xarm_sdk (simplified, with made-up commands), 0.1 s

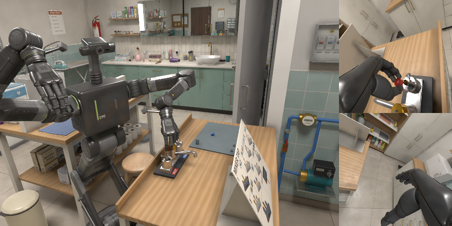R 368 -343 464, 0 0 -100, 100 0 0, 96, tips 15 -12 123, 21 106 124, 4 106 125, -13 107 122, -28 104 102. L 425 84 139, 4 -2 -100, -84 54 -5, 13, tips 16 -31 124, 24 -60 125, 6 -59 126, -10 -42 56, -22 -42 51. Base. Camera 1116 -592 703, -65 66 -37, 72 69 -4
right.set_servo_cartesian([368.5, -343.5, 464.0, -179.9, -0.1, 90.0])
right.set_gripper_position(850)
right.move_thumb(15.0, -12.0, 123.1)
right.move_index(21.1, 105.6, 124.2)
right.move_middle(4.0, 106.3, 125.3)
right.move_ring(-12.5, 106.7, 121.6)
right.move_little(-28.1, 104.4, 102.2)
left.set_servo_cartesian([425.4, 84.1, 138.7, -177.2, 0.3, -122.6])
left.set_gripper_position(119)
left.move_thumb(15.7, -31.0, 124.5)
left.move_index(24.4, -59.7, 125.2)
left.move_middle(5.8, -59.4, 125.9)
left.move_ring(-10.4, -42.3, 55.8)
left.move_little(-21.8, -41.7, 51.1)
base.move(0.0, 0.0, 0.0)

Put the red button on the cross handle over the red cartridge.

right.set_servo_cartesian([368.6, -343.3, 464.1, -179.9, 0.0, 90.0])
left.set_servo_cartesian([423.0, 73.5, 127.3, -177.1, -0.1, -123.4])
left.set_gripper_position(2)
left.move_thumb(17.0, -49.8, 118.0)
left.move_index(22.3, -52.2, 122.6)
left.move_middle(5.4, -48.6, 121.1)
left.move_ring(-10.1, -42.2, 55.8)
left.move_little(-21.3, -41.2, 52.0)
